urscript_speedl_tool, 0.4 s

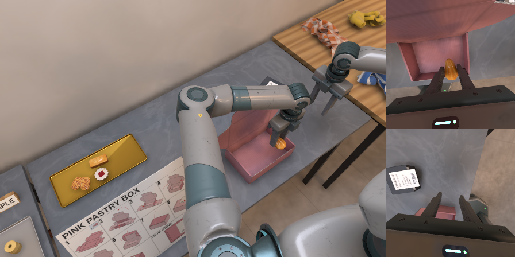R 472 875 685, 0 100 0, 58 0 -82, 56. L 309 939 573, -1 100 -1, 82 1 58, 41. Base. Camera 1057, -2 83 56, 100 2 0

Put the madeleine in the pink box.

speedl(in_tool([-0.001, -0.001, 0.000, 0.00, 0.00, 0.00]), a=5) # right
rq_move(143) # right
speedl(in_tool([0.001, 0.006, 0.129, 0.00, 0.00, 0.00]), a=5) # left
rq_move(174) # left
set_base([0.000, 0.000, 0.000])
